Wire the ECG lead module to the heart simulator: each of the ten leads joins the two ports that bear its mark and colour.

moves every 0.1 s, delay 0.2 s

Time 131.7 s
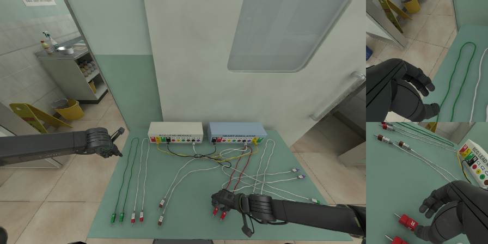C545 R541662280489599488423499564019t512523604i520555605m505555605r492534555l482532550e625578252 L426628328530595500583474451019t512477604i520445605m505445606r492466555l482467550e381547271

R499513497
hold
hold
hold
hold
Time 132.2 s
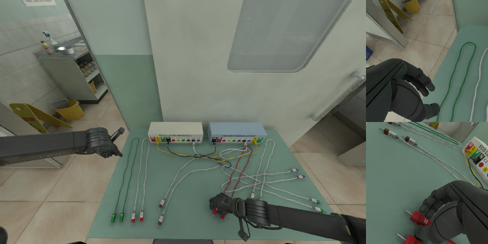C545 R540668278489599488423499563019t512523604i520555605m505555605r492534555l482532550e623585248 L426628328530595500583474451019t512477604i520445605m505445606r492466555l482467550e381547271

Rt501503500i500497500m500497500
Rt501505500i500495500m500495500
Rm500495500
Rt500504500i500495500m500494500
Rt500501500i500495500m500494500
R500500499i499498500m500499500
Rt501508498i499498499m500497498l500501499
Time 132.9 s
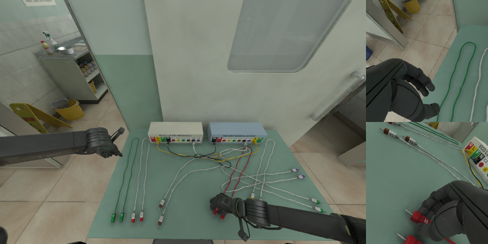C545 R540668278489599488423499563011t513527605i521551606m505550606r492534555l482532550e623585248 L426628328530595500583474451019t512477604i520445605m505445606r492466555l482467550e381547271

Rt501516495i498496498m499495497r500500498l501500498
Rt502520493i499493497m499492496
Ri499492497r500500497l501500498
Ri499491497m500491496l501500498
Rr500500498
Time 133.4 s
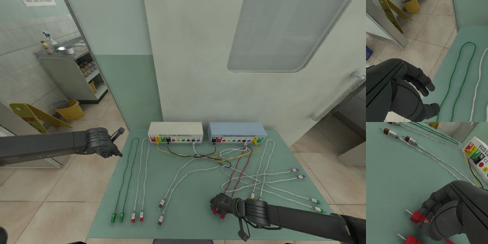C545 R540668278489599488423499563008t513529604i520550605m505549605r492534554l482533549e623585248 L426628328530595500583474451019t512477604i520445605m505445606r492466555l482467550e381547271

R500499499r500500498l500500498
R500496499
R500492499r500500498l500500498
R501482501
R503473503r500500498l500501498
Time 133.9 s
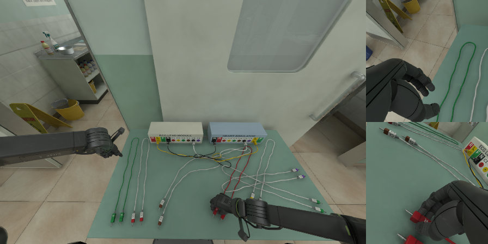C545 R540668278489599488423499563008t513529604i520549605m506549605r492534551l483533546e623585247 L426628328530595500583474451019t512477604i520445605m505445606r492466555l482467550e381547271

R505466507499503499500
R507464512497507499500
R508470516496512498500r499501499l500501499
R508479520495516498500
R508488523494520498500
